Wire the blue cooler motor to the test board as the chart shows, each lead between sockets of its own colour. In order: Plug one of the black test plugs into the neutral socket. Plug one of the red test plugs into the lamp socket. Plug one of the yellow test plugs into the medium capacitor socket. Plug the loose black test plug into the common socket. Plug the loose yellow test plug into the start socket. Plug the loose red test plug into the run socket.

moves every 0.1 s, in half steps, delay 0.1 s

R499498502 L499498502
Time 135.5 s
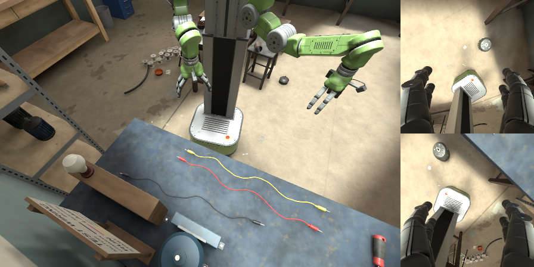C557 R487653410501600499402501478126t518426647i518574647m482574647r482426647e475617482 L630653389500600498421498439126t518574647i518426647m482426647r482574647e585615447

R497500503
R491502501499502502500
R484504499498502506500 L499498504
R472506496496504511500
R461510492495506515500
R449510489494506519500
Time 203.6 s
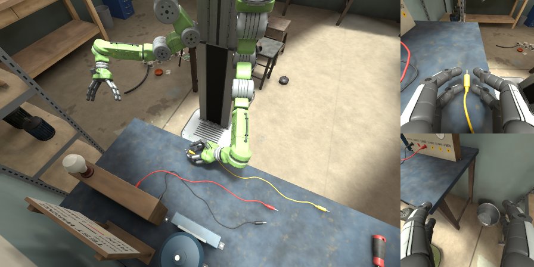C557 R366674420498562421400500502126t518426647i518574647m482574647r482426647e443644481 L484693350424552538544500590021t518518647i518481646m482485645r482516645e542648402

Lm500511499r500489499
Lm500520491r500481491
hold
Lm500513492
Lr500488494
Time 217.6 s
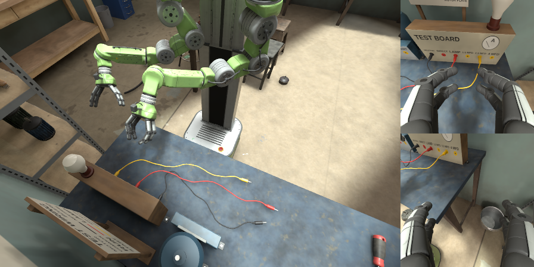C557 R383674400503562421400500496126t518426647i518574647m482574647r482426647e456644466 L442657338470562427407500538035t518526647i518474647m482474646r482526646e529639415

B517561533
B517564534
B517564534
B516561533
B515556531
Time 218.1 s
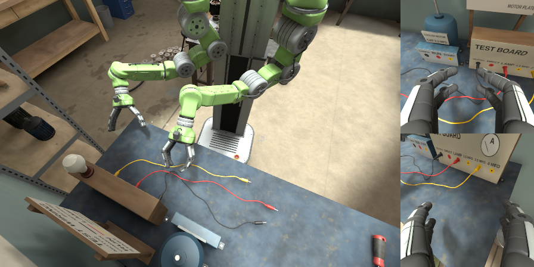C557 R420674363513562422401500484126t518426647i518574647m482574647r482426647e484644438 L486657309479562424403500526035t518526647i518474647m482474646r482526646e563639396

B514549527
B512541522
B508529516
B505517509
hold
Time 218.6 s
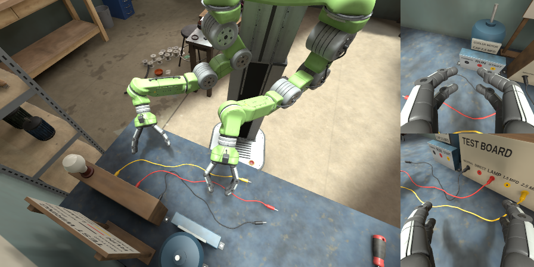C557 R445674344518562424403500477126t518426647i518574647m482574647r482426647e502644422 L515657294484562423402499519035t518526647i518474647m482474646r482526646e584639387

hold
hold
hold
hold
hold
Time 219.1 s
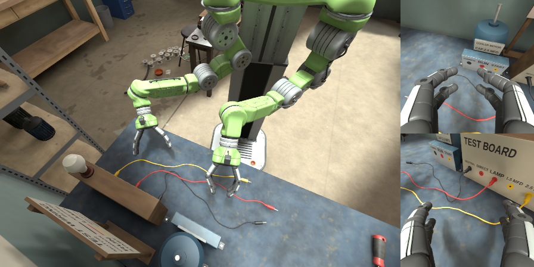C557 R443674344519562423403501477126t518426647i518574647m482574647r482426647e502644422 L513657294485562423402500519035t518526647i518474647m482474646r482526646e583639387

hold
hold
hold
hold
R504498487t500501500i500499500m500499500r500501500 L514498494
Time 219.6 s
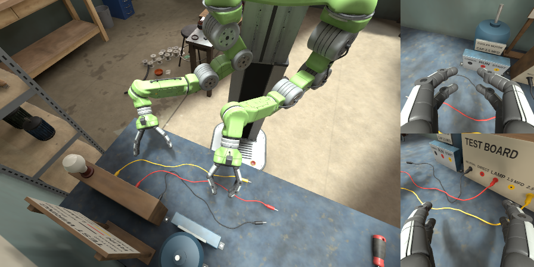C557 R443674344519562424403500477126t518426647i518574647m482574647r482426647e502644422 L514657294485562423402500519035t518526647i518474647m482474646r482526646e583639387

R507496469500498500500t500507500i500494500m500494500r500507500 L531498482
R518494443498490499500t500512500i500488500m500488500r500512500 L553498464500504500500
R530494423498484499500t500511500i500489500m500489500r500511500 L571498451500506500500
R544492411496478501500t500509500i500489500m500489500r500511500 L586498443498508501500
R558490413494474500500t500506500i500489500m500489500r500511500 L593496441498510501500
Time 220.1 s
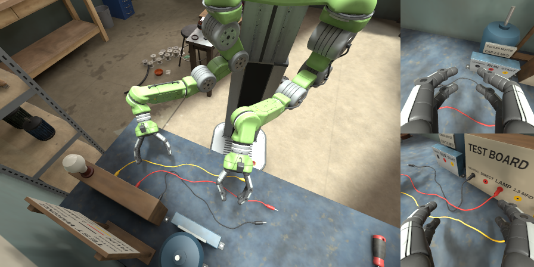C557 R448674330525561425405501469108t518438647i518562647m482562647r482438647e497644416 L526657286482562423402500522035t518526647i518474647m482474646r482526646e591641386

R575490425494474498500t500505500i500489500m500489500r500511500 L597496444498512499500
R586490436496476499500t500505500i500489500m500489500r500511500 L599494449498514499500
R594492445496476499500t500506500i500489500m500489500r500511500 L602498454498514501500
R598494453494476498500t500508500i500489500m500489500r500511500 L605502457498512501500
R599498455495474496500t500508500i500489500m500489500r500511500 L606510461498512501500
